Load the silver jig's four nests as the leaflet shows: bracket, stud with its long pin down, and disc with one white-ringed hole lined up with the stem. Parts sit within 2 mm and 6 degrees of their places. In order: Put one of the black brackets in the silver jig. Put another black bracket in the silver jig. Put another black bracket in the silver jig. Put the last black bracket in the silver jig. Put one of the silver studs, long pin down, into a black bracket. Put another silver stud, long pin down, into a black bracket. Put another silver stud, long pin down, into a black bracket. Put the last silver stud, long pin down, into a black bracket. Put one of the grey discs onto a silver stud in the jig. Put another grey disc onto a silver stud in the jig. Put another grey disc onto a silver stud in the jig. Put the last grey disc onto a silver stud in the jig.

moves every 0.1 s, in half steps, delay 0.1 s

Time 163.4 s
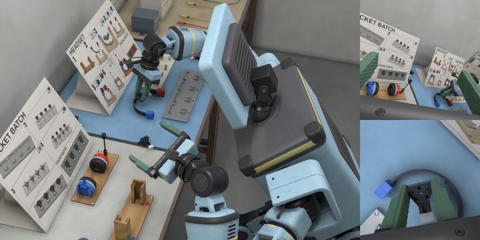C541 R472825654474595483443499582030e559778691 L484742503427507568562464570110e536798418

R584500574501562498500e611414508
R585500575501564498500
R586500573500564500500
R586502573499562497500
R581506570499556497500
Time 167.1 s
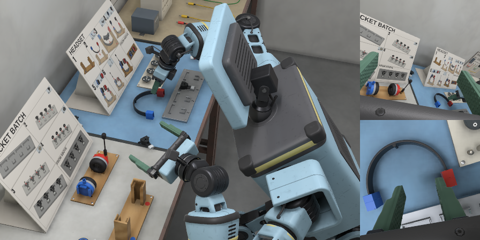C541 R475823655471595511536500593042e559778691 L484742503427508568562464570110e536798418

R411494420502508501500e364604450
R409496419500508500503e365582432
R406494417502508501500e374554423
R406494417502508501500
R401496424501508503500
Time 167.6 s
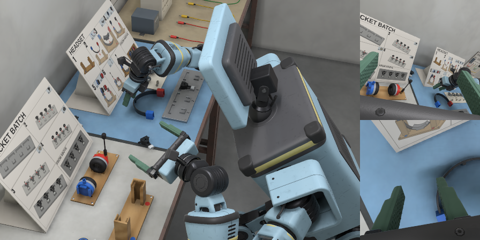C541 R452821636472595514543500590045e525797673 L483742503427508568562464570110e536798419

R395500434501508503500
R388510453
R384516474502502501500
R389522496501502503500
R399524510
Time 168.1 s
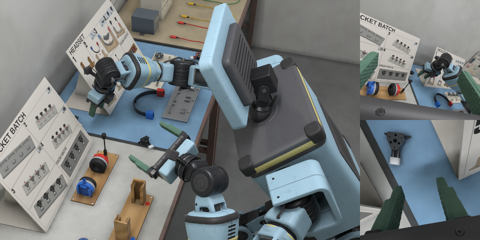C541 R423823625472595515547499588045e504795649 L483742503427508568562464570110e536798418

R421520517
R444514514
R469508509
hold
hold
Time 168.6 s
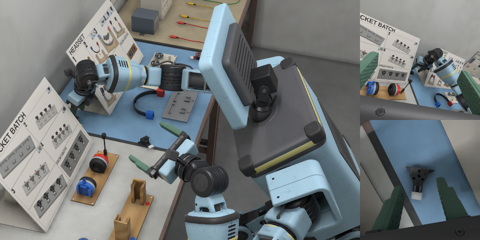C541 R410826627472595515547500588045e498791639 L484742503427508568562464570110e536798418

R500502504500500500500
hold
hold
R494510501
R491522504
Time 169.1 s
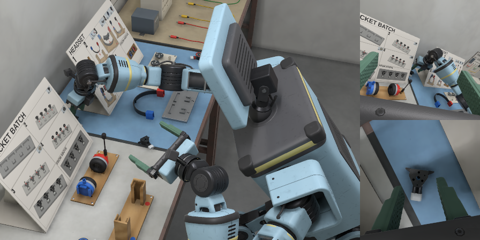C541 R409828628472595515547500588045e498791639 L484742503427508568562464570110e536798418

R484536507501500503500
R480542509
R484536507
R490522501
R494512501
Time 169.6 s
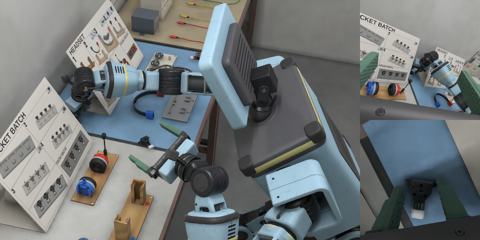C541 R406836629471594516547500588045e497793635 L484742503427508568562464570110e536798418

R499504502
hold
R500500500500500500460
R500500500500500500460
R500500500500500500460
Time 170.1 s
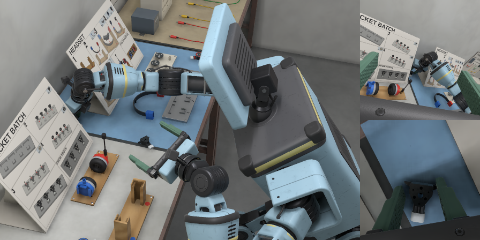C541 R405837629470594516547500588033e497793635 L484742503427508568562464570110e536798418

R500500500500500500490
R500500500500500500490
R501500498500500500490
hold
R500500500
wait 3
R504482498
R514464497
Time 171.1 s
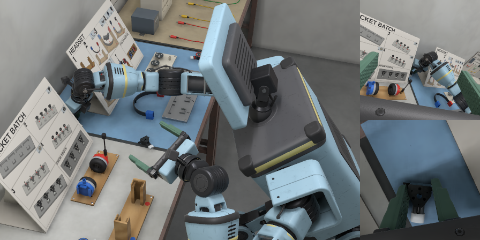C541 R406836629471594516547500588032e497793636 L484742503427508568562464570110e536798418

R538446493
R563440490
R586450488
R600468487
R607480499499496497500
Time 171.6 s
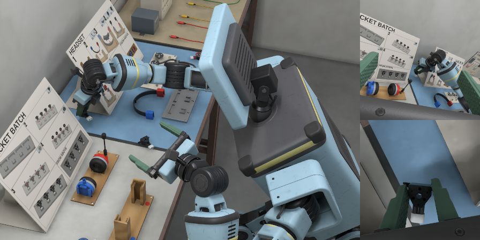C541 R421823626469594516547500588032e505795652 L484742503427507568562464570110e536798418

R610484517499492497500
R607490541499490497500
R601496561499488497500
R591502576499484497500
R586504585498482499500
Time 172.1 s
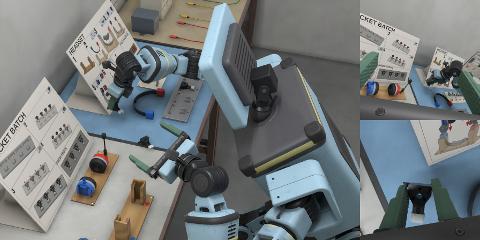C541 R449820635469594513539500592032e526796674 L484742503428507568562464570110e536798418

R583504585498482499500
R582504587499482497500
R581504586499482497500
R581504586500482500500
R582504584500482500500
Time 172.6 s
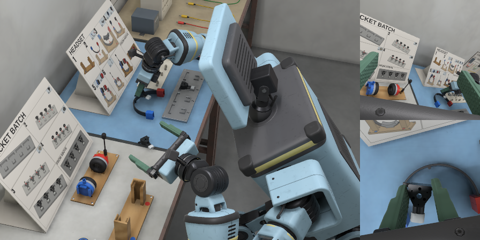C541 R473822661468594507521500598032e560777691 L484742503428507568562464570110e536798418

R582502584498482499500e620382500
R581502586498482499500e606408486
R581504589500482500500
R581504586500482500500
R581504586500482500500
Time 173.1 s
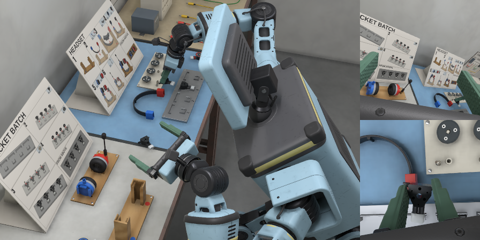C541 R493823682468595501506501600032e588753687 L484742503427508568562464570110e536798418

R579510585501484498500
R577518581501486498500e553502486
R559524561e539506491
R537526539501496498500
R518518521501498498500
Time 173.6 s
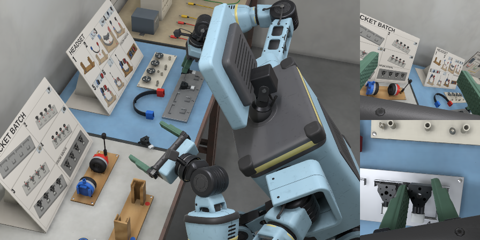C541 R512827701468595498495501600032e601752684 L484742503427507568562464570110e536798418

R506508506
hold
hold
R500512500
R500524500
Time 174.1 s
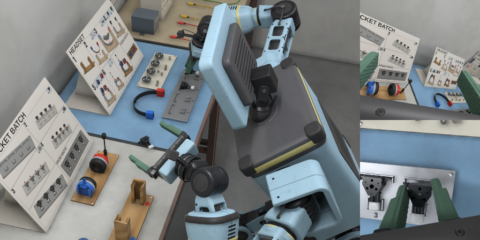C541 R513830703468595498494501600032e600752684 L484742503427508568562464570110e536798418

R498524499
R500518500
R500514500
R500510500
hold
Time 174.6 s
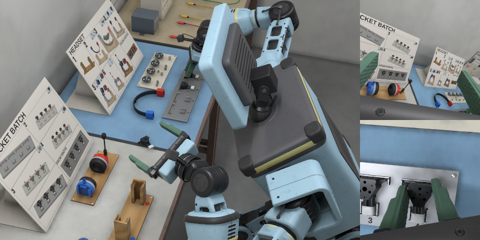C541 R513835703468595497494501600032e599753685 L484742503427508568562464570110e536798418

hold
R500502500498500499510
R500502500498500499507
hold
hold
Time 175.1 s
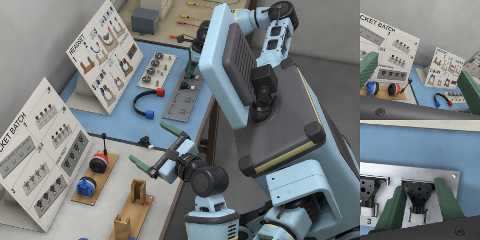C541 R513835703469595497494501600039e599753685 L484742503427508568562464570110e536798418

hold
hold
R500500500
R500492500
R500478500
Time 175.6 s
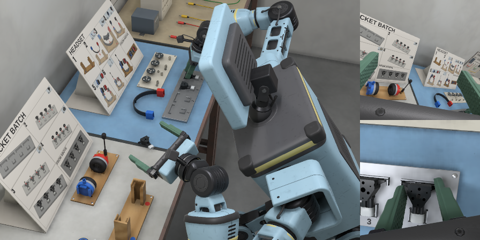C541 R513835703469595497494501600039e599753685 L484742503427508568562464570110e536798418

R500456500
R500430500e518490490
R500428500
R500446500
R500470500
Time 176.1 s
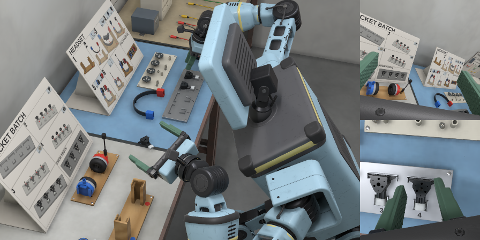C541 R513821703468595497494501600039e602750683 L484742503427508568562464570110e536798418

R500488500
hold
hold
B497498500
B490493500
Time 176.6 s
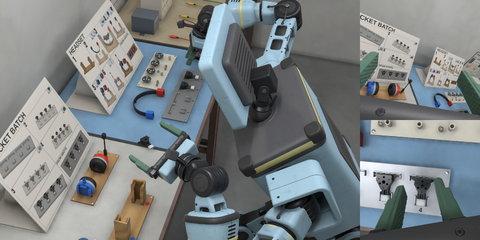C541 R514818703469595497494501600039e603750683 L484743503427508568562464570110e536798419

B480487500
R503500502500500500500 B470480500
R503500502 B462473500
B456469500
B452467500
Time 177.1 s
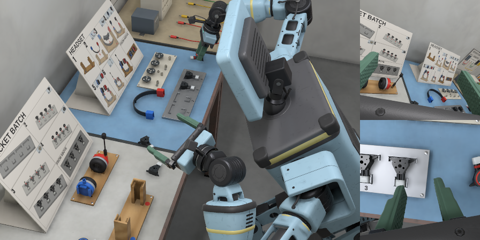C541 R529818716469595497494501600039e618750695 L499743516428508568562464570110e552798432

B451467500
B453468500
B457470500
B463474500
B471480500
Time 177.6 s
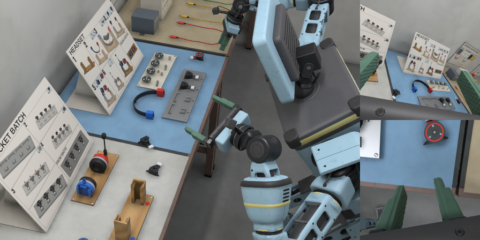C541 R552818735469595497494501600039e641750714 L523742535427507568562464570110e575798450

B481488500
B491495500
hold
hold
hold
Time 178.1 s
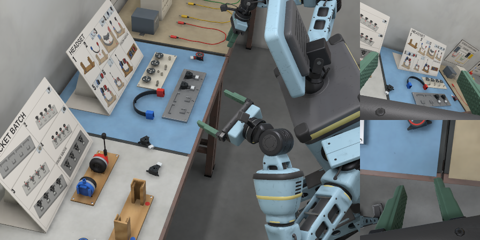C541 R556818738469595497494501600039e646750718 L527743538427508568562464570110e580798454

hold
R493500484500496500507
R482502461500492500500
R469502429499486502500
R461504405501482503500
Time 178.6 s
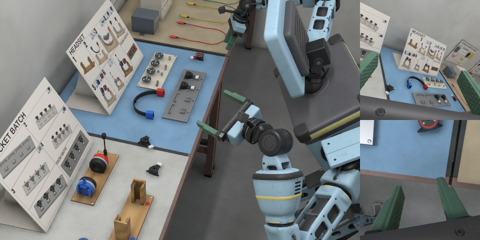C541 R553818730469595495489501599046e644749718 L527742538427508568562464570110e580798454

R453504390501480503500e468508513
R451504387499478502500e459518519
R451504387499476502500e451520521
R454504386499478502500e437528522
R452504385498478503500e429542524
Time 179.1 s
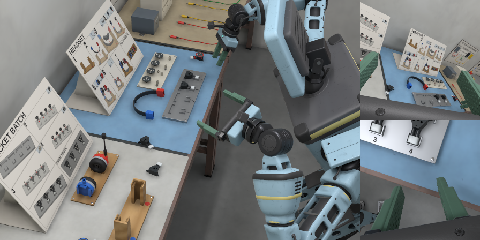C541 R540819699469594489469501595046e632754723 L527742538427508568562464570110e580798454

R451504387498478503500e420556523
R454504386498478503500e404576518
R454504386499478502500
R450502384498476503500
R451504387498478503500
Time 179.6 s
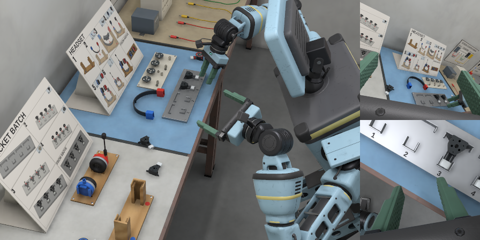C541 R527820668469593481449501586046e605776726 L527742538427508568562464570110e580798454

R451504387498478503500
R454504386499478502500
R453504383499478502500
R452504385498478503500
R454504386498476503500
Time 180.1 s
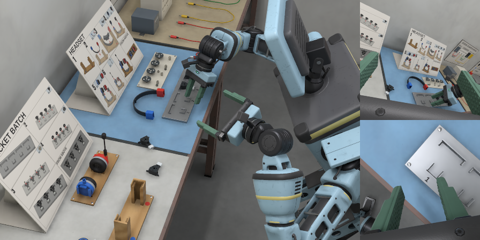C541 R514821637472592474433501574046e572799710 L527742538427508568562464570110e580798454

R454504386499478502500
R453502383498478503500
R454502386498478503500
R455504384496478502500
R453504383496478502500
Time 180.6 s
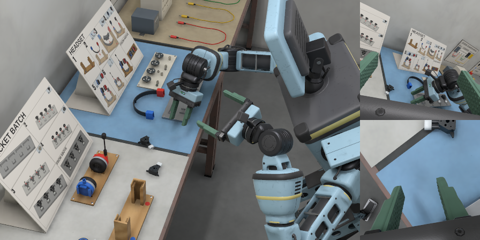C541 R501822603478591466417501556046e550805684 L527742538427508568562464570110e580798454

R452504388498478503500
R452508388498480503500
R453516390497486501500
R457522400497492501500
R467520425499496502500
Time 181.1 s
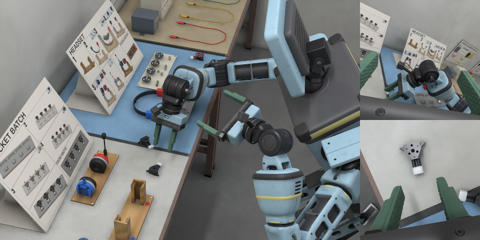C541 R489825574482591463410500544046e540802657 L527743538427508568562464570110e580798454

R479516454
R489508479
hold
R497500501
hold
R500502500
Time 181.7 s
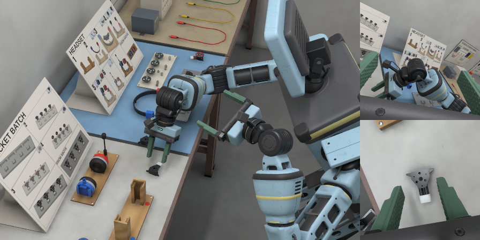C541 R487827569481591462410500544046e539802651 L527742538427508568562464570110e580798454

R498510496
R494522491497500501500
R491536485
R491544480498502499500
R495536482
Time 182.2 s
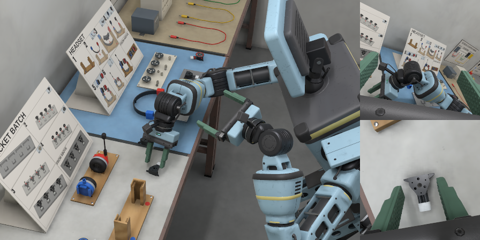C541 R485835566482590461410501545046e540804648 L527742538427508568562464570110e580798454

R496524491
R497510498
R498504499
hold
R501500498500500500460
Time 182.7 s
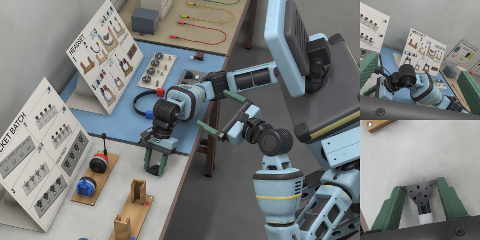C541 R484837565481590461411501545046e540806647 L527742538427508568562464570110e580798454

R500500500500500500460
R500500500500500500462
hold
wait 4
R500478500
R501458506500504500500
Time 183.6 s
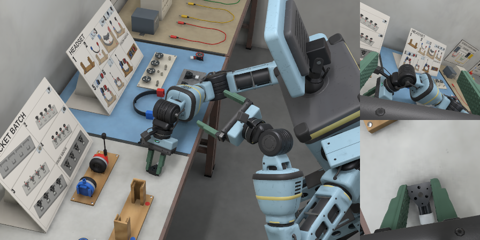C541 R485837565481590461411501545030e540805647 L527742538427508568562464570110e580798454

R505442536500518500500
R512442571500534500500
R515460604500550500500
R518488622501560498500
R520502633501566498500
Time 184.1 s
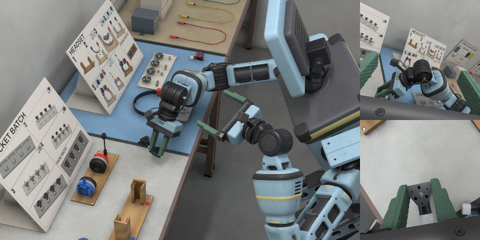C541 R487824582470590468427500569030e542804664 L527742538427507568562464570110e580798454

R522502634501566498500
R523502633501566498500
R523502633501566498500
R525504634501566498500
R525504634501564498500
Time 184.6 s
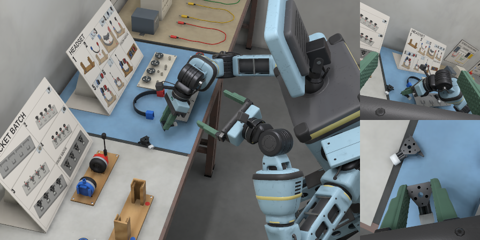C541 R493824618458590490480501598030e553806687 L527742538427507568562464570110e580798454

R525506629500560500500
R524510619500554500500e548480570
R519518587501536498500e540478556
R511522554501516498500e532490536
R504516524
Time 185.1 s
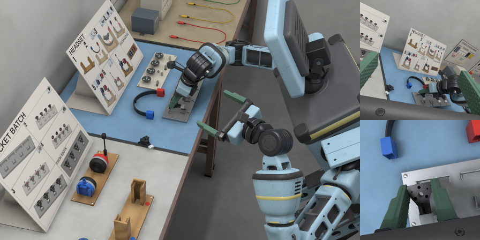C541 R499827647458590509524501597030e564803702 L527742539427508568562464570110e580798454

R500506507500502500500
hold
R500500500
R500502500
R500512500
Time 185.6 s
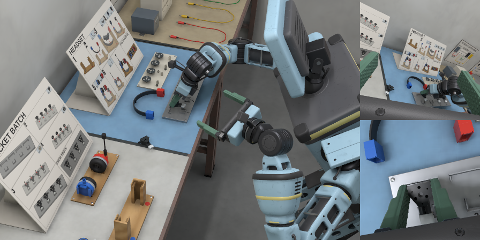C541 R499829648458590510526501597030e565803703 L527742538427508568562464570110e580798454

R500522500499500497500
R500524500
R498520499
R500514500
R500510500
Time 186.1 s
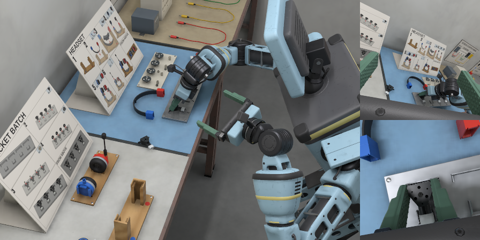C541 R499834648459591510525501597030e566805703 L527742538427508568562464570110e580798454

R500506500
hold
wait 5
R498502499498500499510
R498502499498500499509
hold
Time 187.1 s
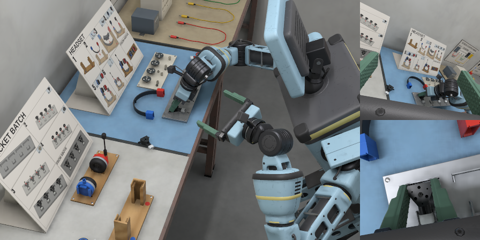C541 R499835648460591509526502597039e566805703 L527742538427508568562464570110e580798454

hold
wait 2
R500480500
R499462494500502500507
R485456464500512500500
R468462430500526500500e424476429
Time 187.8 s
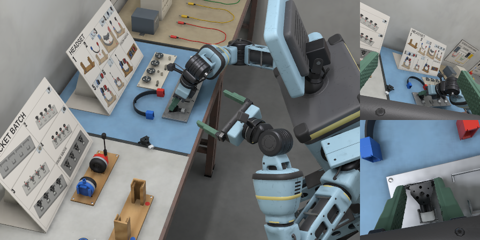C541 R498830647460591510527502596046e562804699 L527742539427508568562464570110e580798454

R456480404503536499500e410452410
R451496394503540499500e413440398
R451502389502542501500e421434385
R452502392500542500500e434430379
R453502395500540500500e449436371
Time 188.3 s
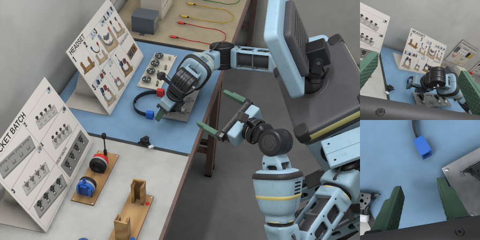C541 R486826621466591524558500581046e540788671 L527742538427508568562464570110e580798454

R456504401500538500500e465460367
R466502422500528500500
R480504450500518500500
R490502478
hold
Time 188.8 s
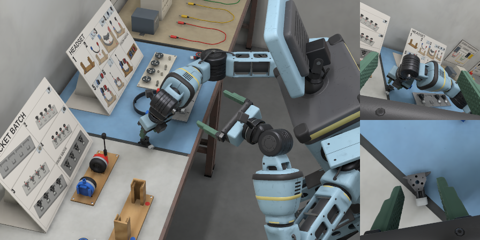C541 R477827601474591533578499563046e535783646 L527742538427508568562464570110e580798454

hold
R500502500
hold
hold
R498510503
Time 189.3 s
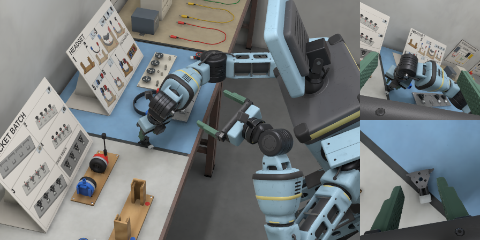C541 R477827601474591533578500563046e535783647 L527742538427508568562464570110e580798454

R493524507
R489538514501500503500
R487544518
R489536514
R493524507
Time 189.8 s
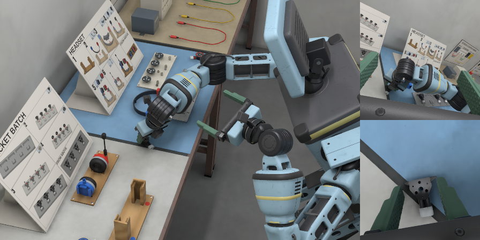C541 R475836604473590533578500563046e535787648 L527742538427508568562464570110e580798454

R498510503
hold
hold
R500500500500502500460
R500500500500502500460
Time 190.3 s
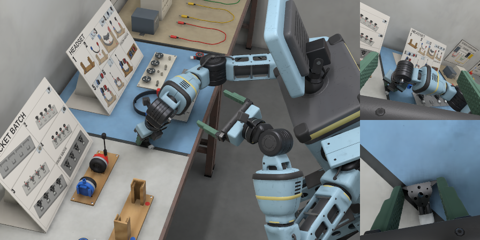C541 R474837605473590533578501562036e536788648 L527742538427508568562464570110e580798454

R498500499500500500460
R500500500500500500469
hold
hold
R500484500
R501466503500498500500
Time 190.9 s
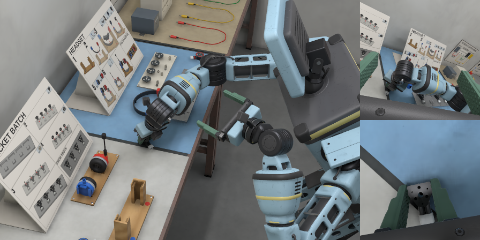C541 R474836605473590534578500562030e535787648 L527742538427508568562464570110e580798454

R509444520500492500500
R522438544500486500500
R533456572498478499500
R543484593499472497500
R547500602501470498500
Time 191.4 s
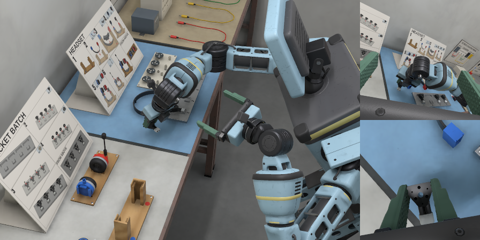C541 R482824621467590527565501576030e539783669 L527742538428508568562464570110e580798454

R547502602500470500500
R548502601500468500500
R548500604501468498500
R549502602501468498500
R548502601501470498500e592490598
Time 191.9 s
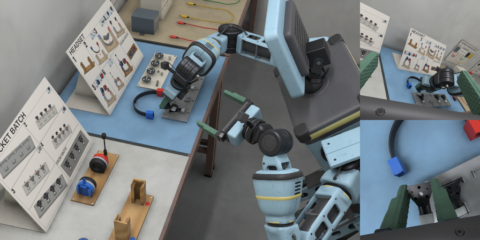C541 R494825646461590518542500591030e557783701 L527742538428507568562464570110e580798454

R547506598500472500500e598486588
R544512589500476500500
R531518564501484498500
R518518539
R508514517
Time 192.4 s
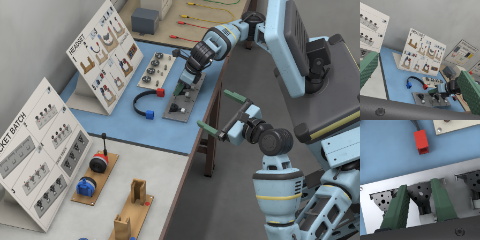C541 R504829666459590511526500597030e578782717 L527742538427508568562464570110e580798454

hold
hold
hold
R499510502
R500520504501500498500
R502522504
